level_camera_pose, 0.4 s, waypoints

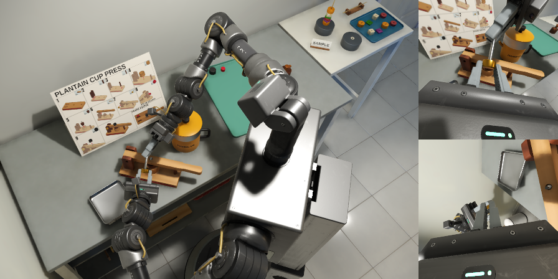R -167 1212 689, -57 50 -66, 19 85 49, 7. L -171 1247 627, -1 38 93, 99 12 -4, 26. Base. Camera 1435, 4 85 53, 100 -5 0
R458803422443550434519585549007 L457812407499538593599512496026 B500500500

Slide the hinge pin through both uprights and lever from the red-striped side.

R458803422443550434519585548023 L457812407499538593599512496000
